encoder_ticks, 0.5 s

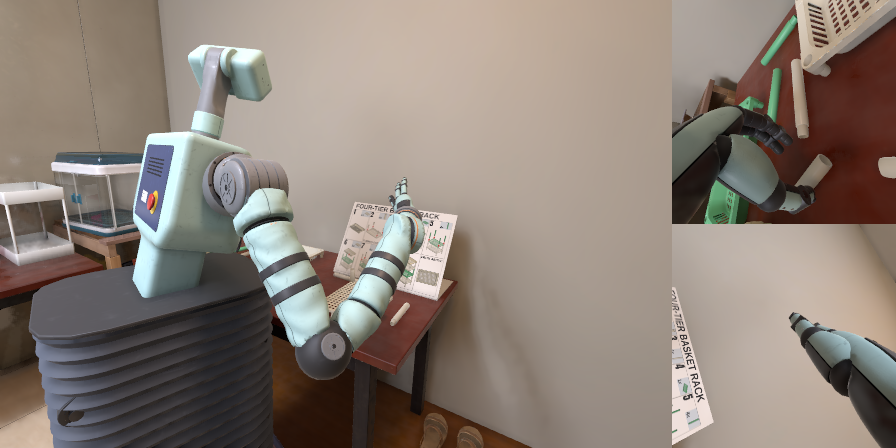R joints 12 37 16 127 91 -30 -53, 536 -272 938, 91 22 -36, 18 57 81, 25, tips 47 87 62, 22 120 82, 4 129 86. L joints -7 58 -1 121 46 -108 107, 352 497 656, -20 17 -97, -63 -78 0, 46, tips 13 -11 104, 20 -69 105, 6 -69 105. Torso joints 132. Base. Camera -167 -786 1109, 63 74 -24, 77 -64 2
2183,2469,2231,3493,3078,1702,1449,25,47,87,62,22,120,82,4,129,86,1973,2704,2039,3420,2575,824,3264,46,13,-11,104,20,-69,105,6,-69,105,132,0,0,2048

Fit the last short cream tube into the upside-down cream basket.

2183,2469,2231,3493,3079,1703,1448,25,47,87,62,22,120,82,4,128,86,1983,2685,1997,3375,2513,892,3247,30,13,-18,104,20,-60,105,5,-60,105,132,0,0,2048
